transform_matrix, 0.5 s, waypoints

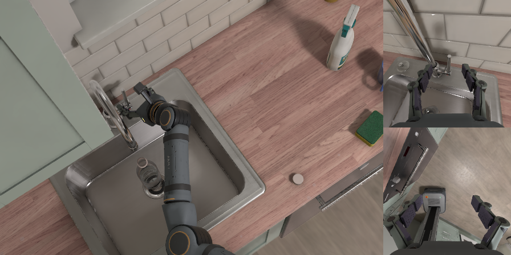R 640 -216 1048, 0 0 -100, 0 -100 0, 106. L 489 805 1073, 30 77 -56, 92 -39 -5, 69. Camera -28 311 2549, 31 19 -93, 32 -94 -8
right matrix: 1.000 0.000 -0.003 0.640 0.000 -1.000 -0.001 -0.216 -0.003 0.001 -1.000 1.048; gripper: 0.106
left matrix: 0.260 0.919 0.295 0.489 0.504 -0.390 0.770 0.805 0.824 -0.051 -0.565 1.073; gripper: 0.069

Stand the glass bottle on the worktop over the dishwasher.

right matrix: 1.000 0.000 -0.002 0.641 0.000 -1.000 -0.002 -0.216 -0.002 0.002 -1.000 1.048
left matrix: -0.132 0.978 -0.159 0.373 0.628 0.207 0.750 0.701 0.767 -0.001 -0.641 0.975; gripper: 0.106
